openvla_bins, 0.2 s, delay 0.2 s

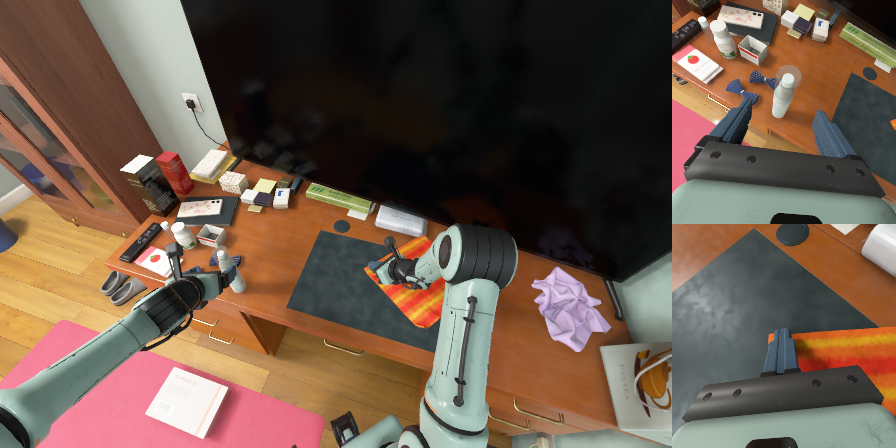R 122 139 909, -43 6 90, 78 -48 41, 0. L -302 120 679, -6 -11 99, 100 -6 5, 85. Camera 804, 0 -65 -76

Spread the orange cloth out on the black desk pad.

102 123 132 130 129 130 0 128 128 128 128 128 128 230
